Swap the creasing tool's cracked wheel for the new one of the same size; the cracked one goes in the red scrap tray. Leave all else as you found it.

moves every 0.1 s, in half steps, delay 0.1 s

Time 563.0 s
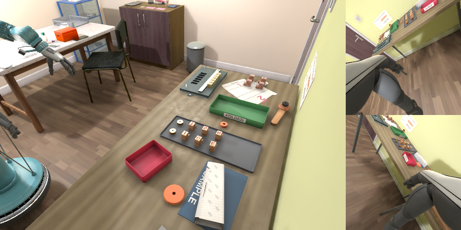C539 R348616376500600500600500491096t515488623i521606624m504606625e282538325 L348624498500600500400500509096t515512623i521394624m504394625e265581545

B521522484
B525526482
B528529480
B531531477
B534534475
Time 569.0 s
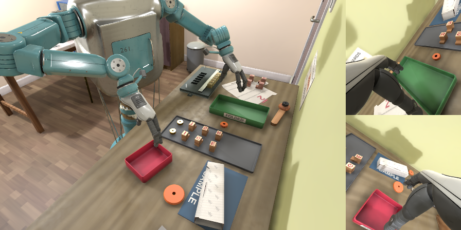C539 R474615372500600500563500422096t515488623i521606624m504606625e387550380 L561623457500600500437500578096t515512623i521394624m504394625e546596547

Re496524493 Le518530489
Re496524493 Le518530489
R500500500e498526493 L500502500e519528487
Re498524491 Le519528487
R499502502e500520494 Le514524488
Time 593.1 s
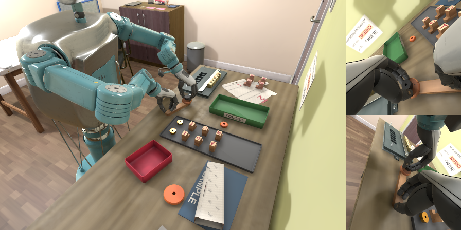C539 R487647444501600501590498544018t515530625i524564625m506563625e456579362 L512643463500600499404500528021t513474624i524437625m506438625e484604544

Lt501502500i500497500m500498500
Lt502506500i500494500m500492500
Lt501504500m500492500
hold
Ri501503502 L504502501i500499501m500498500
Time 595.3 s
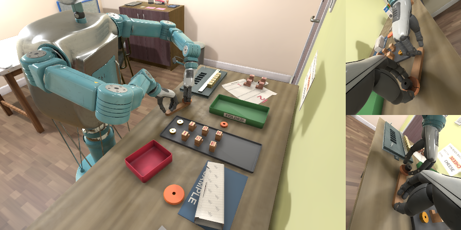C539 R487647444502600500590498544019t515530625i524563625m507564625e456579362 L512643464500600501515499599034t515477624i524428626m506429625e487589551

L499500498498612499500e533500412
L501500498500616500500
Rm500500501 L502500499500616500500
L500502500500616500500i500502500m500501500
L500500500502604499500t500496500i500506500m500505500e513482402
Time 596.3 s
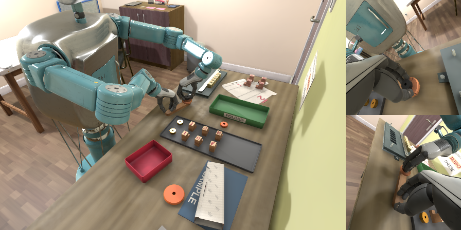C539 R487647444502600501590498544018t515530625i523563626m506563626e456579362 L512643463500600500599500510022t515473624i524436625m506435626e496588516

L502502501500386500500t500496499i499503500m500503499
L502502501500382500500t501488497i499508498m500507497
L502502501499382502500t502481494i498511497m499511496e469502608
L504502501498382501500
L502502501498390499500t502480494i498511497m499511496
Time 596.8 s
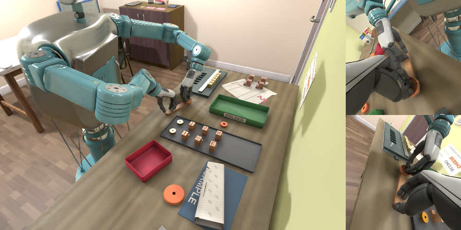C539 R487647444502600501590498544018t515530625i524563626m506563626e456579362 L512643463500600501544499590019t515470624i524437626m506436625e491590541

Rm501502500 L502502501498400499500i498512496
L500502500500408500500e478500539
Ri501504501 L500502500500410500500t501481494i498511496e477532522
L501502498498408499500t501482495i498510497m500509497e476560503
L502502499498400499500t502483495
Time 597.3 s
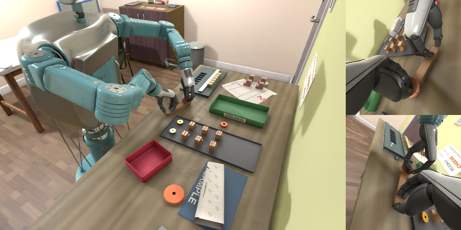C539 R487647444502600501590498544019t515530625i524564626m507564625e456579362 L512643463500600501460499591018t515470624i524437625m505437625e484590555

L502502499500390500500t502484495i498509497m500508497
L502502501500396500500t501492498i499504499m500504499
Rm500500501 L502502501499414498500t499500500i500500499m500500499
L502502501501462498500t500501500i500499500m500499500
Rm499500501 L502502499500518500500t500501500i500498500m500498500
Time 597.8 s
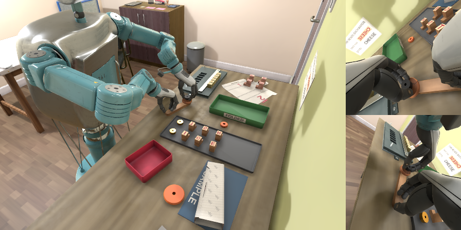C539 R487647444502600501590498544019t515530625i524564625m507564625e456579362 L512643463500600499405500532021t514472624i524436625m505436625e484603546

L502502501501568502500t500501500i500498500m500498500
L500502500501598502500t500502500i500497500m500496500
L500500500500606500500t500506500i500494500m500494500e496450547
L501500498498600499500t500505500e510436528
L504498499498592501500t500503500m501497500e519438508
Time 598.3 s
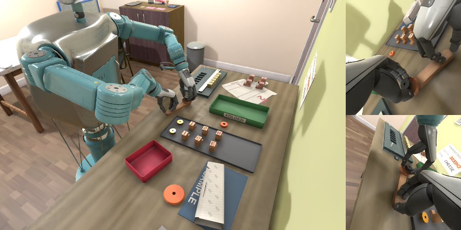C539 R487647444502600501590498544018t515530625i524563625m506563625e456579362 L511644463500600501447499585031t515477625i524431625m505430625e483597554

L506498502498588501500
Ri501504500 L504498499498588501500
Rm500501500 L501500498498594501500
L501500498498602499500
Ri501503501 L501500498500610500500
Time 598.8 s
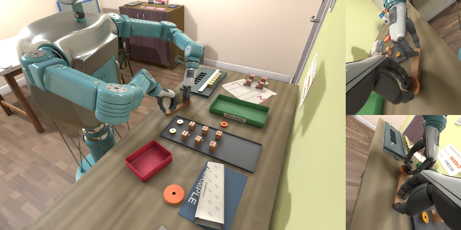C539 R487647444502600500590498544019t515530625i524564625m506563625e456579362 L512643464500600500526500597034t515478625i524429625m506429625e487589550

L501500498500614500500e535496400
R497516497i501503502 L501500498500616500500
Rm501500501 L500500500500618500500
L500502500501610498500t501494500i500504500m500504500
Rm501501501 L502502499501592498500t501493500i500505500m500505500e509482415
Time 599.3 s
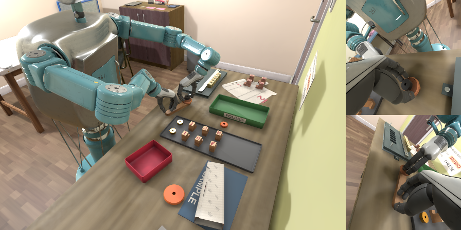C539 R487647444502600501590498544018t515530625i524563625m506563625e456579362 L512643463499600499596501528034t515478625i524429625m506429625e495589525

Rm500501501 L504500501502566499500m500505500
L502500501502534499500t500495500i500505500m500505500
R497516497 Lt500497499i499501500m500501500
Lt500490497i499504499m500503498
Lt501483495i499506498m500505497
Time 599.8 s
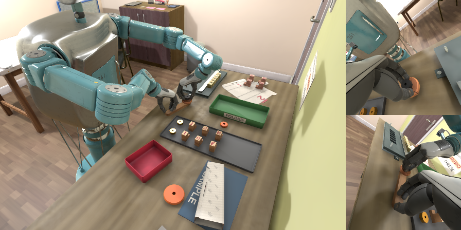C539 R487647444502600501590498544018t515530625i524563625m507563625e456579362 L512643463500600500599500489022t515472624i524435625m506435625e496587512

Ri500504501m500502501 L502502501500498500500t501482494i499507497m500507497
L500502500500478500500t502482494i499509497m499508497
L500500500500450500500
R497516497 L500500500500420500500t502481494
Rm500502501 L500500500500398500500i498510498e491512593
L502502501500388500500
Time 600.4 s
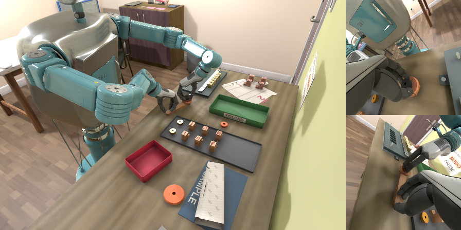C539 R487647444502600501590498544018t515530625i524563625m506563625e456579362 L512643463501600500598499521019t515470624i524435625m506436624e495589520

L502502499499384502500
L502502499498384501500e470500606
L502502501498384499500
L500502500500392500500
L500502500500402500500
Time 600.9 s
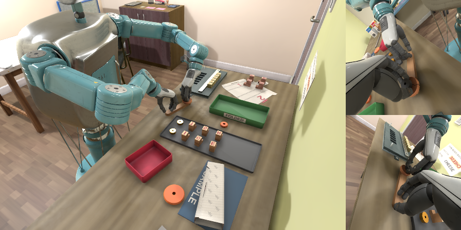C539 R487647444502600501590498544019t515530625i524564625m506563625e456579362 L512643464501600501532499595019t515470624i524435625m506436624e489589547

Ri500503502 L501502498499410502500e479506533
L501502498498408501500e476540518
L501502498500404500500e477566499
R497516497i501503501 L502502499500396500500
L504502499500388500500t502484495i499509497m500506498
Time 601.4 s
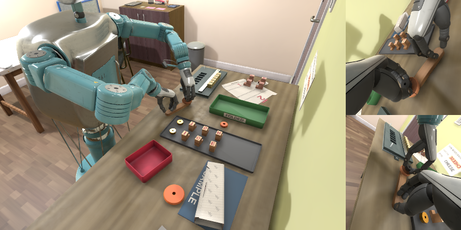C539 R487647444502600501590498544018t515530625i523563626m506564626e456579362 L511643464500600500450499586019t514470624i524435625m506436624e483595555

L504502499501398498500t501493498i500504499m500503499
Ri501503500 L504502499501420498500t500501500i500499500m500499500
L504502499500472500500
L502502501502528501500t500501500i500497500m500498500
Rm500500501 L501502502502574501500t500501500i500497500m500497500
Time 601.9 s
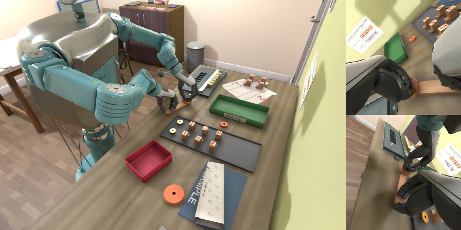C539 R487647444502600501590498544019t515530625i524564626m507564626e456579362 L512643463500600499405500532022t514472624i524435625m506435624e484604545

L500504500502600501500t500504500i500495500m500495500
R497516497m500500501 L500502500500606500500t500505500m500495501e502442542
L502500501499602502500t501504500m501496501e514430523
L504498501499594502500e520440502
Rm500500501 L504498499498590501500
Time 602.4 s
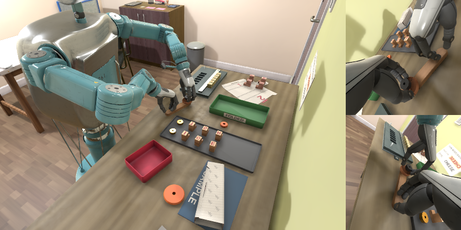C539 R487647444502600501590498544019t515530625i524563625m507564625e456579362 L511644464500600501458499591032t514477624i524429625m506430625e483593555

Rm499500500 L504500499498590501500
L502500499500598500500
L501500498500608500500
L501500496498616499500
Rm501500501 L501500498499618502500e532496395
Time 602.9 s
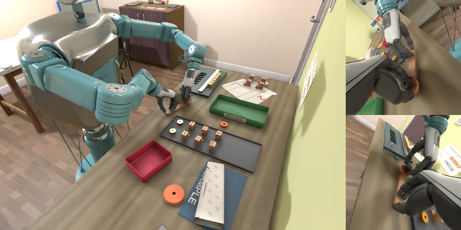C539 R487647444502600501590498544018t515530625i524563625m506563625e456579362 L512643464500600501542499591033t515477624i524429625m507429625e489591545

L501500498500618500500
L500500500501616498500t500499500i500501500m500501500
L500502500502602499500t500495500i500505500m500505500e513480403
L502500501502582499500
Ri500503501m500501500 L504500501502534499500t500496500i500505500m500505500
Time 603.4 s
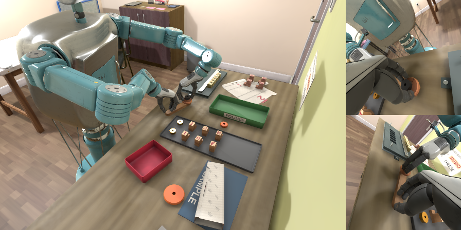C539 R487647444502600501590498544018t515530625i524563625m506563625e456579362 L512643463499600499599501513031t515476624i524430625m507430625e495588518

L502502501502478501500t500496500i500504500m500505500
L501502502500428500500t500498500i500501500m500501500
L502502501501400498500t501492498i499503499m500503499e490512595
L502502501500386500500t502484495i499506498m499506497
L502502501500384500500t502481494i499509497m499509496
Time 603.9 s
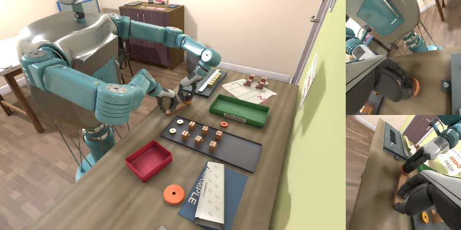C539 R487647444502600501590498544018t515530625i524563625m506563625e456579362 L512643463500600500593500538022t515472624i524435625m507434625e495589525

L502502501500382500500t501483494e468502607
L502500501500382500500t501482494i499510497m500511496
L502500501498390499500
L502500501498402499500
Rm500500501 L500502500498408499500
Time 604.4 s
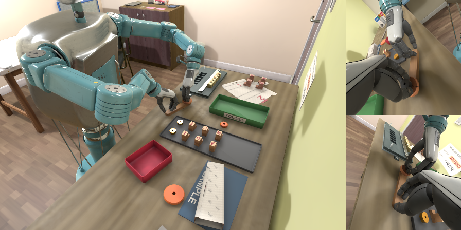C539 R487647444502600501590498544019t515530625i524564625m506563625e456579362 L512643463500600501515499599018t516469624i524437625m506435625e487589550

R497518497 L500502500498408499500e477534522
R497516497i500502501 L500502500500406500500e476566503
L502502501500396500500
L504500499501388498500t501484495i498508498m499509497
Rm501501501 L504500499499398498500t500493498i499504499m500504499
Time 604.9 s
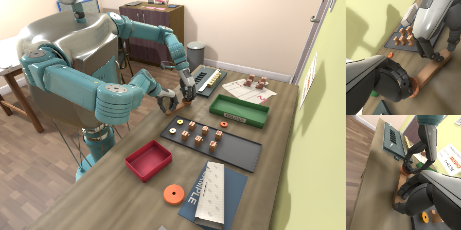C539 R487647444502600501590498544018t515530625i524563625m506563625e456579362 L511643463499600501436499576018t516470624i524437625m507435625e482598553

L504500499498416499500t499500500i500500499m500499500
L504500501500446500500t500501500i500499500
Lt500501500i500498500m500498500
Lt500501500i500497501m500497500
Rm500502501 Lt500502500i500496500m500496500
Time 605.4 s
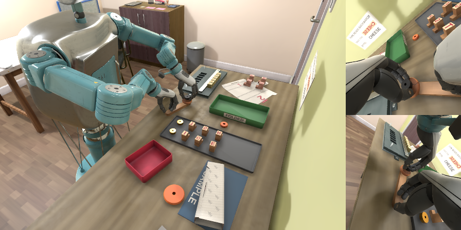C539 R487647444502600501590498544018t515530625i524563626m507563625e456579362 L512643463500600500403500525023t516473624i524435625m507434625e484606543

Lt499504500i500495500m500496500
L501502498500500500500t499505500i500496500
Lt499503500
Rm499502501 L500502500500520500500t500501500m500499500
L500502500500548500500i500499500
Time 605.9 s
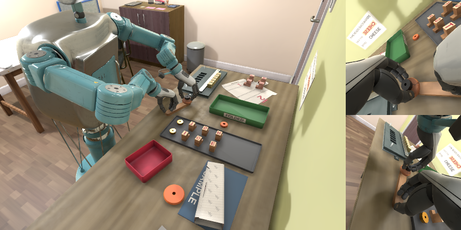C539 R487647444502600501590498544018t515530625i524563626m507563625e456579362 L512643463500600500403500525033t515478624i524430625m507429625e484606542

L502500501500576500500
L500500500499600502500
Ri501502500m500503500 L500500500499606502500e499444546
L502500501498600501500e513432525
L504498499498594499500e520440504
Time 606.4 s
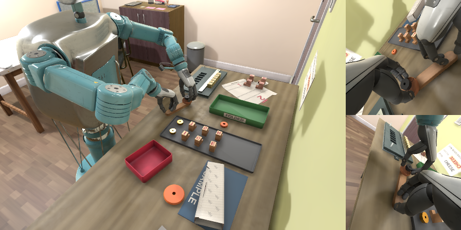C539 R487647444502600501590498544018t515530625i523563625m506563625e456579362 L511644463500600501441499581034t515478624i524429625m507429625e482597554

R497516497i501502501 L504498499498590499500
Rm501501501 L502498499499590502500
L502500501499596502500
L502500499500608500500
L501502498498616499500
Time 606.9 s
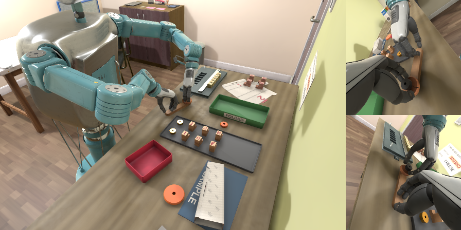C539 R487647444502600501590498544019t515530625i524563625m506564625e456579362 L512643464500600501521499598034t515478624i524429625m507429625e487590549

L499500498498618499500e535494398
L498500499500616500500
L500500500502616499500
Ri500503502m500501502 L502500501502606499500t500495500i500504500m500504500
L502500499502586501500
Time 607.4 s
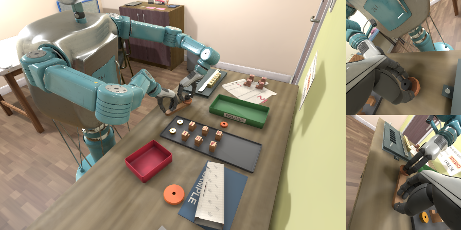C539 R487647444502600501590498544019t515530625i524563625m507564625e456579362 L512643463500600499595500532034t515478624i524429625m507429625e495590523

L502500501502538501500i500504500m500504500
Ri500503501 L502502501502482499500t500496500i500504500m500505500e502496515
L501502502501434498500i500504500
R497516497 L502502501501402498500t500499500i499500500m500499500
L502502501500388500500t501494498i499502499m500501499e482514607
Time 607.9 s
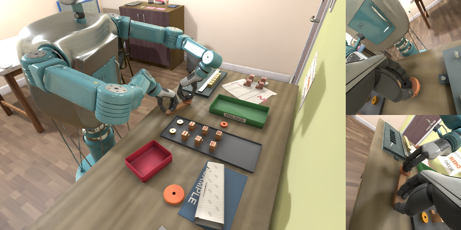C539 R487647444502600501590498544018t515530625i524563626m506564626e456579362 L512643463500600500599500517022t515472624i524435625m507435625e495588519

Rm500501500 L502502501500382500500t502486496i499505498m499505497
L500502500500382500500t502481494i499509498m499509497
Ri500504500 L500500500498382499500e465494600
L500500500498390501500i498510498
L500500500498400501500t502482494i498510497m500508497
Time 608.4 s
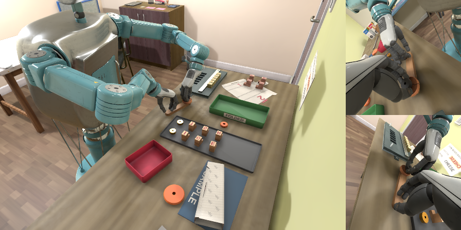C539 R487647444502600501590498544018t515530625i524563626m506564625e456579362 L512643463501600502536498593019t515470623i524435625m506436624e489590546

Rm500500501 L500502500498408499500i498511497e478502539
L499502498500408500500e477534522
R497516497 L501502498499406502500e476562503
L501502498500398500500
L502500499500390500500i499510497
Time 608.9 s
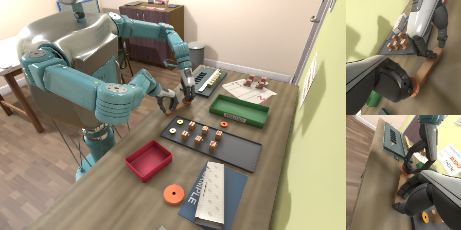C539 R487647444502600501590498544019t515530625i524563625m506564625e456579362 L512643463499600501453499588019t514470624i523436625m506436624e483595555

Rm501500501 L502500499498396499500t501491498i500505499m500504499
L502500499501412498500t500501500i499500500m500499500
L502500501502458499500i499499500
Rm500500501 L502502501502516501500t500501500i499498500m500498500
L501502502502568501500t500501500i500498500m500498500
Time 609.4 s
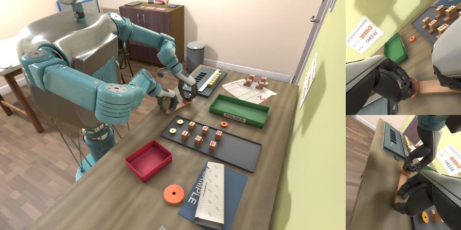C539 R487647444502600501590498544018t515530625i524564625m507563625e456579362 L512643463500600500405500531022t514472624i523435625m506435625e484605544

Ri501503502 L502502501502598501500t500503500i500497500m500497500
L500502500499606502500t501505500i501495500m500496500e496450547
L500502500499602502500m500496500e510438528
Ri501503501m500502501 L502500501498596501500i501498500e519440508
L504500501498592501500
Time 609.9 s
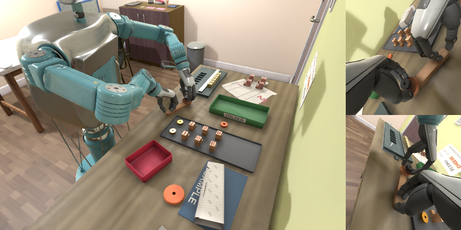C539 R487647444502600501590498544018t515530625i524563626m507562625e456579362 L511643463500600501455499589031t515476624i524429626m506431625e483594555

L504498499498590501500
L502500499500596500500
Rm499503501 L502500499500606500500
Ri501504501 L501500498500614500500
L501500498500616500500e535494398
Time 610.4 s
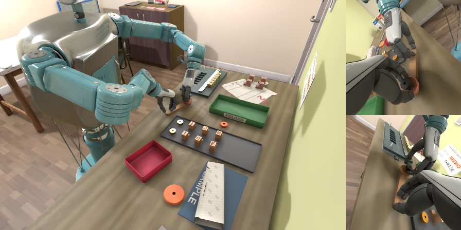C539 R487647444502600501590498544018t515530625i524563626m506562625e456579362 L512643464500600501538499592033t515477624i524429626m506429625e489591545

L501502498500616500500
L500500500500616500500
Rm501502501 L500500500502606501500t500496501i500506500m500504501
L502502501502588499500e506480418
R497516497 L502502501502560499500t500495500i500506500m500504500
